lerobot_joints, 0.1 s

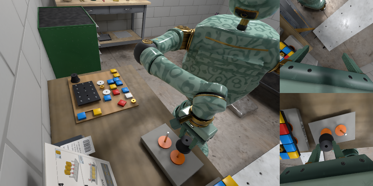R joints 106 20 -91 83 131 -110 -49, 546 -75 164, -1 0 -100, -54 -84 0, 38. L joints 103 58 -71 94 -145 145 159, 506 355 257, 0 0 -100, 0 100 0, 110. Torso joints 264. Base. Camera 882 -148 625, -70 -25 -67, -40 91 7
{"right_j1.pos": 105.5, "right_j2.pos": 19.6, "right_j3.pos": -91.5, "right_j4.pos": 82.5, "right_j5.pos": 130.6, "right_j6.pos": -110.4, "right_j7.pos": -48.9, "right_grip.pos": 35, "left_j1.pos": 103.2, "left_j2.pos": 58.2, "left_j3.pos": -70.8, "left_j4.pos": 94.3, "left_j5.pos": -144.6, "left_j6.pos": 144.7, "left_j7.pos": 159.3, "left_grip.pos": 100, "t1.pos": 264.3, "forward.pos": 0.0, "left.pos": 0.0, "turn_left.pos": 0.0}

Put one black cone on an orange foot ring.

{"right_j1.pos": 104.3, "right_j2.pos": 19.5, "right_j3.pos": -91.4, "right_j4.pos": 82.1, "right_j5.pos": 128.9, "right_j6.pos": -109.6, "right_j7.pos": -49.7, "right_grip.pos": 0, "left_j1.pos": 103.2, "left_j2.pos": 58.2, "left_j3.pos": -70.8, "left_j4.pos": 94.3, "left_j5.pos": -144.6, "left_j6.pos": 144.7, "left_j7.pos": 159.3, "left_grip.pos": 100, "t1.pos": 264.3, "forward.pos": 0.0, "left.pos": 0.0, "turn_left.pos": 0.0}
